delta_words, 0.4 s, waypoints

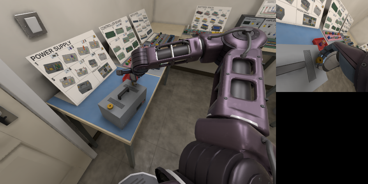R -19 353 411, 0 100 0, -17 0 99, 20, tips 12 22 105, 21 54 106, 5 55 106, -9 36 47, -19 36 43. Base. Head -31 46. Camera 482, 0 72 70, 100 0 0

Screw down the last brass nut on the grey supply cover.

R right 1 up 39 near 16 tipaway 0 open 6t501498499i499505500m500504500r500498505l501498505 B500500500
